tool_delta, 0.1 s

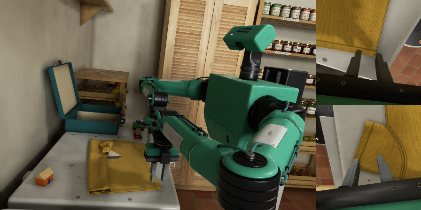R 27 430 1030, -2 100 0, -96 -2 -27, 34. L 49 432 718, -2 100 -1, 96 2 28, 28. Base. Camera 473, 3 24 97, 99 -11 0

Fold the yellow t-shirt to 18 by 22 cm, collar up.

R500496504502500500500 L500505504500500500500 B500500500
